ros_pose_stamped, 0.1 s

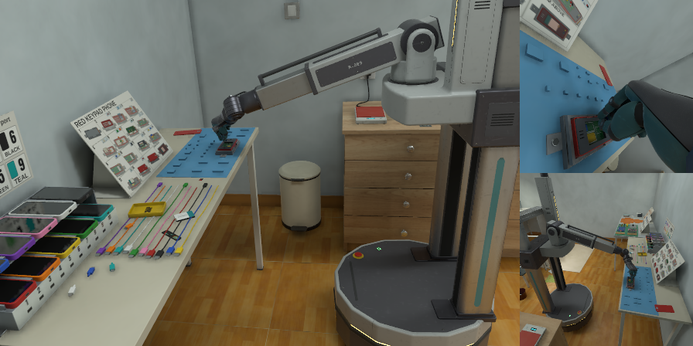R 741 -151 837, -2 -37 -93, 67 -69 26, 0, tips 15 43 121, 23 53 121, 6 52 122, -8 29 69, -17 31 61. Base. Camera 402 1488 1405, 11 -91 -40, -99 -9 -7
pose: {position: {x: 0.7407, y: -0.1514, z: 0.8375}, orientation: {x: 0.916, y: 0.353, z: -0.080, w: 0.174}}
gripper: {position: 0.0000}
thumb: {thumb_x: 0.0149, thumb_y: 0.0432, thumb_z: 0.1214}
index: {index_x: 0.0230, index_y: 0.0527, index_z: 0.1205}
middle: {middle_x: 0.0059, middle_y: 0.0524, middle_z: 0.1221}
ring: {ring_x: -0.0080, ring_y: 0.0291, ring_z: 0.0689}
little: {little_x: -0.0168, little_y: 0.0306, little_z: 0.0609}
base: {forward: 0.0000, left: 0.0000, turn_left: 0.000}

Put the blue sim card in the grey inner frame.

pose: {position: {x: 0.7433, y: -0.1523, z: 0.8239}, orientation: {x: 0.916, y: 0.353, z: -0.080, w: 0.174}}
thumb: {thumb_x: 0.0148, thumb_y: 0.0480, thumb_z: 0.1195}
index: {index_x: 0.0226, index_y: 0.0507, index_z: 0.1199}
middle: {middle_x: 0.0056, middle_y: 0.0495, middle_z: 0.1219}
ring: {ring_x: -0.0082, ring_y: 0.0291, ring_z: 0.0670}
little: {little_x: -0.0161, little_y: 0.0308, little_z: 0.0623}
